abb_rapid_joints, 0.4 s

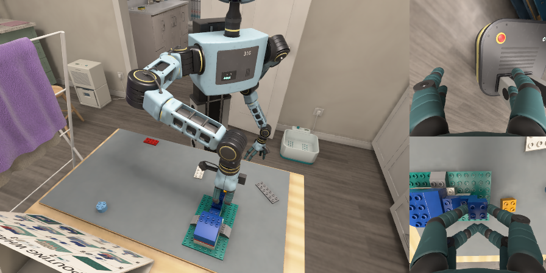R joints 97 49 -110 89 -85 75 85, 515 -261 902, -1 -1 -100, -70 72 0, 25, tips 19 -21 130, 19 21 131, -19 5 126, -19 -5 126. L joints -35 -7 24 69 -154 42 -134, 59 268 468, 0 -18 -98, 0 -98 18, 112, tips 19 66 131, 19 -66 131, -19 -66 131, -19 66 131. Torso joints 700. Base. Camera 876 -520 1499, -70 35 -62, 43 90 3
T_ROB_R: MoveAbsJ [96.5,48.5,-110.3,89.3,-85.4,75.2,85.3], vmax, fine, tool0;
T_ROB_R: g_MoveTo 25.0;
T_ROB_R: Set_thumb [18.5,-20.6,130.3];
T_ROB_R: Set_index [18.6,20.7,130.5];
T_ROB_R: Set_middle [-18.6,5.3,126.0];
T_ROB_R: Set_ring [-18.6,-5.2,125.9];
T_ROB_L: MoveAbsJ [-34.5,-6.9,23.6,68.9,-153.9,41.9,-134.2], vmax, fine, tool0;
T_ROB_L: g_MoveTo 111.7;
T_ROB_L: Set_thumb [18.6,66.1,131.1];
T_ROB_L: Set_index [18.6,-66.1,131.1];
T_ROB_L: Set_middle [-18.6,-66.1,131.1];
T_ROB_L: Set_ring [-18.6,66.1,131.1];
Set_torso [699.9];
Set_base [0.0,0.0,0.0];

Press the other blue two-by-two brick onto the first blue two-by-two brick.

T_ROB_R: MoveAbsJ [96.4,48.5,-110.4,89.2,-85.4,75.0,85.3], vmax, fine, tool0;
T_ROB_R: g_MoveTo 32.9;
T_ROB_R: Set_thumb [18.6,-25.4,130.5];
T_ROB_R: Set_index [18.6,25.5,130.6];
T_ROB_R: Set_middle [-18.6,10.1,126.4];
T_ROB_R: Set_ring [-18.6,-10.0,126.3];
T_ROB_L: MoveAbsJ [-34.6,-6.9,23.6,69.0,-153.9,41.9,-134.2], vmax, fine, tool0;
T_ROB_L: Set_index [18.6,-66.1,131.0];
T_ROB_L: Set_middle [-18.6,-66.1,131.0];
T_ROB_L: Set_ring [-18.6,66.1,131.0];
Set_base [0.0,0.1,0.0];
